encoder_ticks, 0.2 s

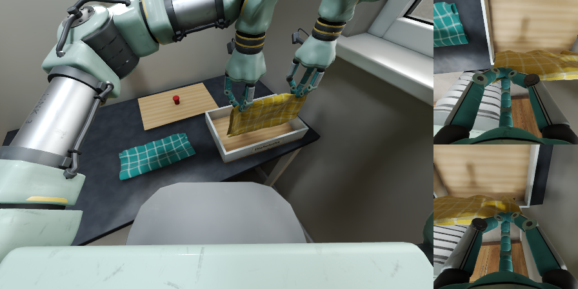R joints 138 30 -146 92 -70 80 -68, 517 -259 981, 0 0 -100, -21 -98 0, 0, tips 0 -6 148, 6 3 149, -10 5 148. L joints 102 1 -80 84 -124 127 -2, 456 -72 981, 0 0 -100, 74 -67 0, 0, tips 0 5 148, 6 -3 148, -11 -6 148. Torso joints 255. Base. Camera 99 -2 1280, 58 -1 -81, -1 -100 0
3617,2388,389,3097,1247,2962,1278,0,0,-6,148,6,3,149,-10,5,148,3206,2064,1139,3006,634,3491,2022,0,0,5,148,6,-3,148,-11,-6,148,255,0,0,2048

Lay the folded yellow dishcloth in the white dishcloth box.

3578,2441,415,3145,1179,2936,1320,6,0,8,140,-13,-7,137,9,-6,137,3158,2045,1135,3034,605,3469,2084,2,0,-8,141,-10,6,137,6,4,138,255,0,0,2048
